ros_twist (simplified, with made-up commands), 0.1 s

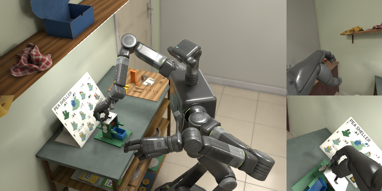R 463 -174 165, 1 0 -100, 97 -24 1, 12, tips 6 34 123, 22 53 122, 6 67 126, -10 43 56, -22 42 51. L 335 421 507, 60 -45 -66, -80 -35 -50, 61, tips 15 -8 124, 24 -85 125, 6 -85 125, -10 -40 66, -21 -39 59. Base. Camera 406 1268 1382, -11 -80 -59, -99 16 -3

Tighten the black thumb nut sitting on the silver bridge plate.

right_twist: {linear: {x: 0.000, y: 0.000, z: 0.000}, angular: {x: 0.00, y: 0.00, z: 0.00}}
right_gripper: {position: 0.000}
right_thumb: {thumb_x: -0.040, thumb_y: -0.046, thumb_z: 0.025}
right_index: {index_x: 0.000, index_y: 0.000, index_z: 0.000}
right_middle: {middle_x: -0.002, middle_y: 0.043, middle_z: 0.028}
right_ring: {ring_x: 0.000, ring_y: 0.000, ring_z: 0.000}
right_little: {little_x: 0.000, little_y: 0.000, little_z: 0.000}
left_twist: {linear: {x: 0.000, y: 0.000, z: 0.000}, angular: {x: 0.00, y: 0.00, z: 0.00}}
left_gripper: {position: 0.062}
left_thumb: {thumb_x: 0.000, thumb_y: 0.000, thumb_z: 0.000}
left_index: {index_x: 0.000, index_y: 0.000, index_z: 0.000}
left_middle: {middle_x: 0.000, middle_y: 0.000, middle_z: 0.000}
left_ring: {ring_x: 0.000, ring_y: 0.000, ring_z: 0.000}
left_little: {little_x: 0.000, little_y: 0.000, little_z: 0.000}
cmd_vel: {linear: {x: 0.000, y: 0.000}, angular: {z: 0.00}}
